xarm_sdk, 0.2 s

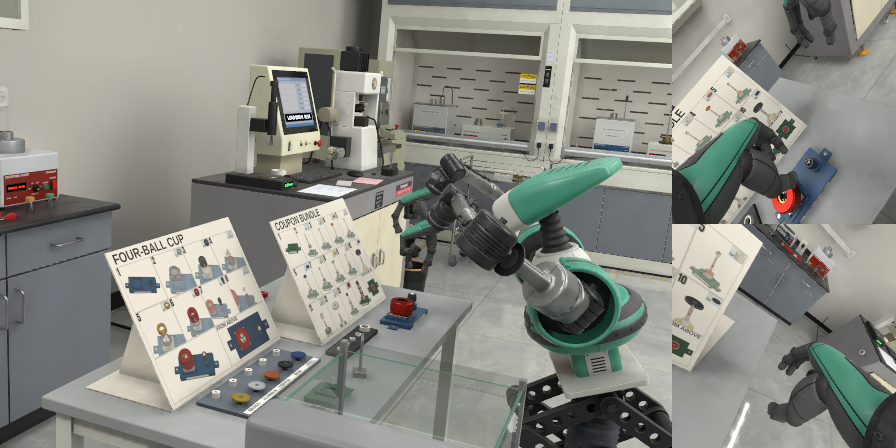R 483 -289 172, 0 1 -100, 94 -35 0, 50, tips 15 14 125, 24 80 126, 6 80 126, -10 40 66, -21 39 60. L 449 -44 133, 2 0 -100, -81 58 -1, 17, tips 15 -24 125, 15 -69 126, 7 -44 74, -10 -41 66, -21 -39 59. Base. Camera 433 1820 612, 12 -97 -20, -99 -14 7
right.set_servo_cartesian([483.0, -288.6, 172.0, 179.9, -0.5, 69.6])
right.set_gripper_position(445)
right.move_thumb(14.7, 14.4, 124.7)
right.move_index(24.1, 79.8, 126.0)
right.move_middle(6.0, 79.5, 125.5)
right.move_ring(-9.8, 40.2, 65.7)
right.move_little(-21.3, 38.8, 59.6)
left.set_servo_cartesian([449.4, -43.7, 132.8, -179.2, 0.3, -125.6])
left.set_gripper_position(154)
left.move_thumb(14.7, -24.0, 124.5)
left.move_index(14.8, -69.2, 125.9)
left.move_middle(6.7, -43.6, 74.2)
left.move_ring(-9.6, -40.6, 65.6)
left.move_little(-21.5, -38.8, 59.4)
base.move(0.0, 0.0, 0.0)

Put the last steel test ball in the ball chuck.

right.set_servo_cartesian([482.7, -288.3, 172.4, 179.9, -0.5, 69.5])
right.move_thumb(14.7, 14.1, 124.7)
right.move_index(24.1, 79.1, 126.0)
right.move_middle(6.0, 79.6, 125.5)
right.move_ring(-9.9, 40.3, 65.5)
right.move_little(-21.0, 38.9, 59.6)
left.set_servo_cartesian([442.8, -23.7, 156.6, -179.4, 0.3, -125.6])
left.set_gripper_position(153)
left.move_thumb(14.9, -24.4, 124.5)
left.move_index(14.8, -68.5, 125.8)
left.move_middle(6.6, -43.3, 74.0)
left.move_little(-21.3, -38.9, 59.5)
base.move(0.1, 0.0, 0.0)
